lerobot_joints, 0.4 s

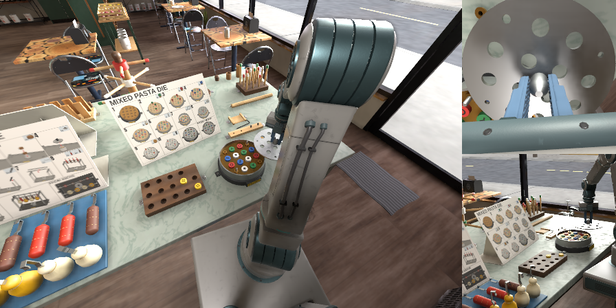R joints 29 13 -1 117 0 50 16, 416 -210 110, 0 0 -100, -73 -68 0, 21. Torso joints 441. Camera -3 127 627, 61 -19 -77, -30 -95 0
{"j1.pos": 29.4, "j2.pos": 13.2, "j3.pos": -1.3, "j4.pos": 117.3, "j5.pos": 0.5, "j6.pos": 49.8, "j7.pos": 15.9, "grip.pos": 20, "t1.pos": 441.0}

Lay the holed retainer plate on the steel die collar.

{"j1.pos": 20.0, "j2.pos": 7.0, "j3.pos": 1.9, "j4.pos": 124.0, "j5.pos": 0.1, "j6.pos": 49.2, "j7.pos": 34.5, "grip.pos": 8, "t1.pos": 441.4}
